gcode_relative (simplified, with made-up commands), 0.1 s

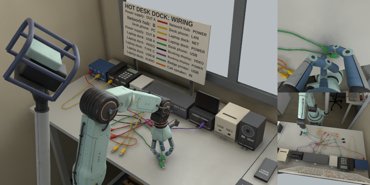R 386 -33 30, -5 -7 -100, -68 -73 8, 31, tips 0 28 102, 18 11 146, -18 10 147. Base. Camera -501 -759 1179, 59 56 -58, 65 -76 -7

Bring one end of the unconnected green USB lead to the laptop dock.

G91 G1 X1.0 Y1.2 Z-1.3 A0.0 B0.0 C0.0 S30.8
